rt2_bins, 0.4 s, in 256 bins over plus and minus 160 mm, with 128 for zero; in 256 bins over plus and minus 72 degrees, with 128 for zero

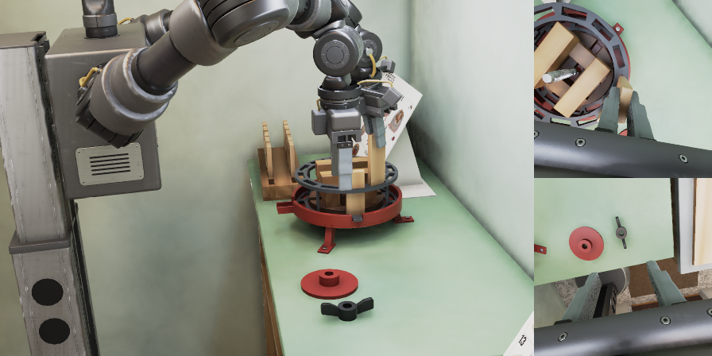R 430 -358 271, 0 0 -100, -8 -100 0, 60. L 589 -60 230, 21 10 -97, 42 -91 0, 11. Base. Camera 141 -1444 676, 14 93 -34, 98 -17 -6

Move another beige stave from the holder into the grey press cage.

0 128 128 128 128 128 128 116 128 128 90 128 128 128 255 128 128 128
